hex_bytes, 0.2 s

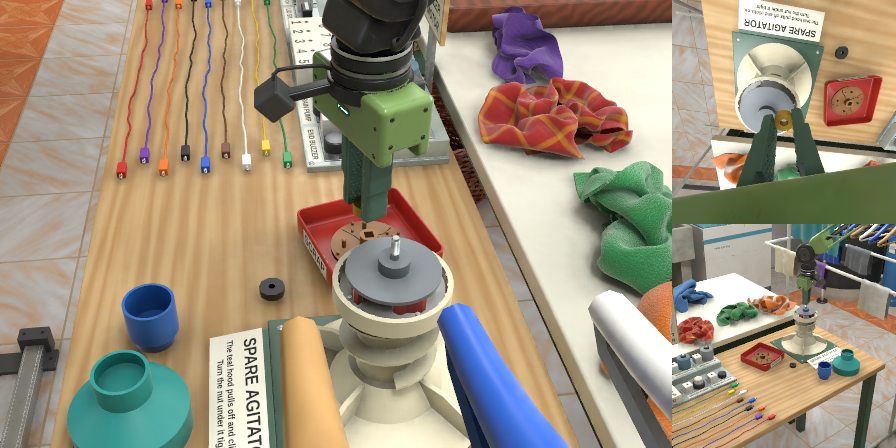R 30 426 538, 0 100 0, -50 0 87, 20. Camera 665, 1 64 77, 100 -1 0

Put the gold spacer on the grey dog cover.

7826C97DD800800800D5D
